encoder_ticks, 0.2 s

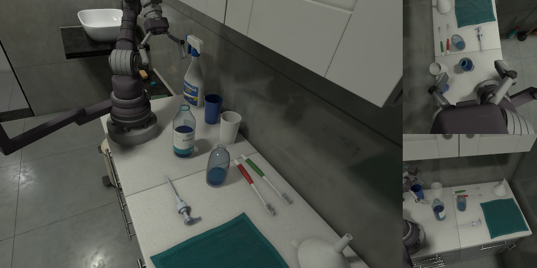R joints 49 -55 12 123 -58 64 -141, 163 19 303, 57 -18 -80, -26 -97 3, 92. Camera 597 -366 542, -48 61 -63, 75 66 7
2602,1425,2187,3444,1383,2771,440,92

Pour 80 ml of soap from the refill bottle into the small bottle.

2583,1485,2249,3463,1485,2722,476,92
